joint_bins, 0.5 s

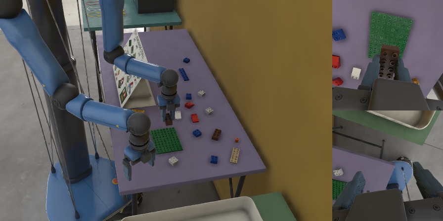R joints -18 29 73 0 -102 18, 582 -56 1000, 0 0 -100, 0 -100 0, 94. L joints 12 -10 108 0 -98 -39, 369 276 917, 0 0 -100, -46 -89 0, 30. Torso joints 832. Base. Camera 1223 -549 1969, -55 53 -65, 66 75 4

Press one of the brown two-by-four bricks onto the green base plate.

128 129 127 128 129 128 255 123 104 154 127 126 130 0 128 128 128 128
